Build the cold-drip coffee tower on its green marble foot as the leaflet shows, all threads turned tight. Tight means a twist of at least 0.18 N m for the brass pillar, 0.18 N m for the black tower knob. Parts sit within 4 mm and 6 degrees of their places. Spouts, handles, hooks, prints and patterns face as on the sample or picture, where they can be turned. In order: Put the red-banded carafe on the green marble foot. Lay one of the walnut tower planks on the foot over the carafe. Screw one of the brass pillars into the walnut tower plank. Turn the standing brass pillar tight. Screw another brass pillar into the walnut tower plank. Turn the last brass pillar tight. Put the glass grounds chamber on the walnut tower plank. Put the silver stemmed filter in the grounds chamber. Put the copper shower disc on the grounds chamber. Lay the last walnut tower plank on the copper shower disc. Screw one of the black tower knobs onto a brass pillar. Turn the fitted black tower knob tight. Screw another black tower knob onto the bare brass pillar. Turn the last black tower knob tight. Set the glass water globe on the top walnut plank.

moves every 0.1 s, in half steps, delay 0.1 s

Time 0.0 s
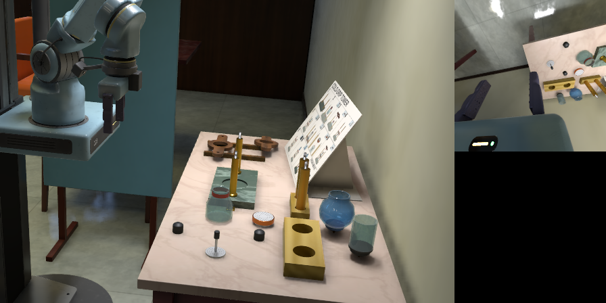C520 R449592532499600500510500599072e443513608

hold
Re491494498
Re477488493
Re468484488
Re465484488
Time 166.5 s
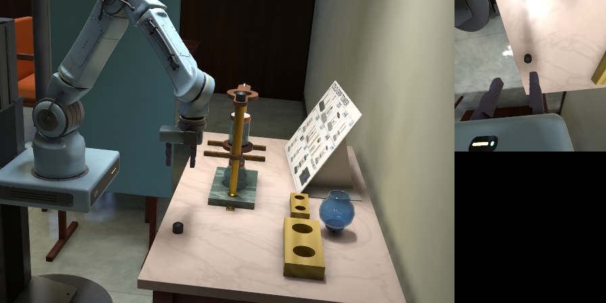C520 R485640582500600500599500513047e437541628

R500582463500428500500
R502580467498450499500
R501572477498470499500
R502552489
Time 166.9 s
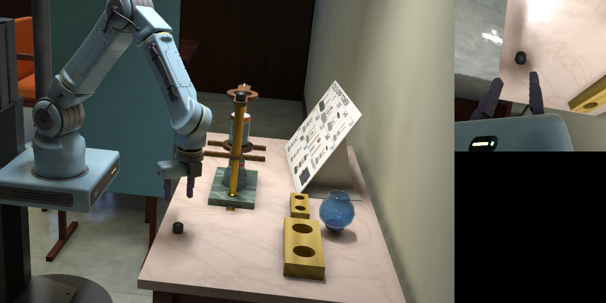C520 R485655575500600500587500549047e442547618

R501534496
R500518500500500500500
R498512499
R500506500
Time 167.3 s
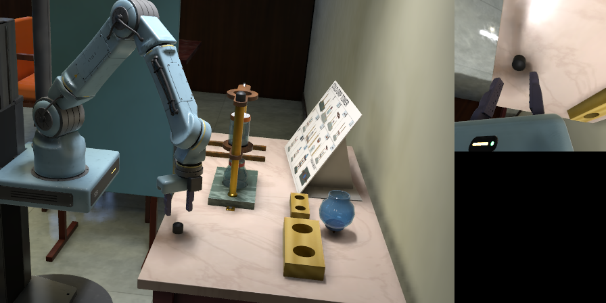C520 R485662574500600500585500552047e445551614

R500504500
hold
hold
hold
R498514499
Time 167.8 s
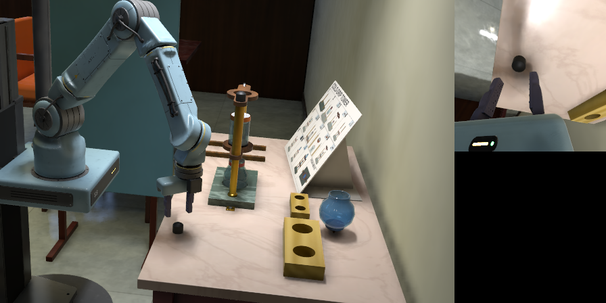C520 R485663574500600500585500552047e446552614

R496530499499500502500
R494542498
R494546498
R493540496
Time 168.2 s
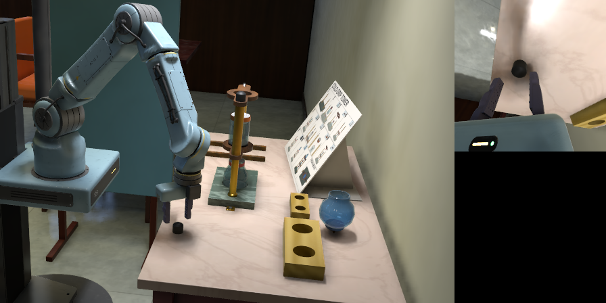C520 R484668574500600500585501552047e448555612

R494526498
R496512499
hold
R500500500
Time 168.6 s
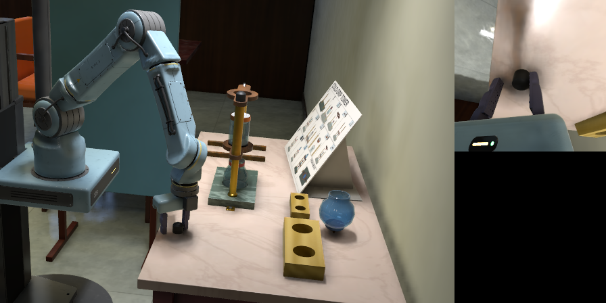C520 R483674573500600500585500552047e450558609

R501500498500500500484
hold
R500502500
hold
